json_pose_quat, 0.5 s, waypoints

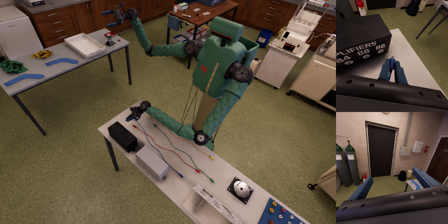R 601 -719 722, 96 -26 -7, -22 -92 33, 110. L 780 -267 102, 62 -38 -68, -51 -86 0, 14. Base. Camera 1250 609 1326, -49 -44 -75, -73 67 8
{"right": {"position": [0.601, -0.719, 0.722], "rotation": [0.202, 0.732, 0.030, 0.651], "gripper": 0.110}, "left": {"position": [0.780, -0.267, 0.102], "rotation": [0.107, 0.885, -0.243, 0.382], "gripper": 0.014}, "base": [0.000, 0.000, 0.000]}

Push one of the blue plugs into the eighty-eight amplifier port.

{"right": {"position": [0.602, -0.719, 0.722], "rotation": [0.202, 0.731, 0.030, 0.651]}, "left": {"position": [0.763, -0.232, 0.091], "rotation": [0.034, 0.914, -0.081, 0.396], "gripper": 0.000}}
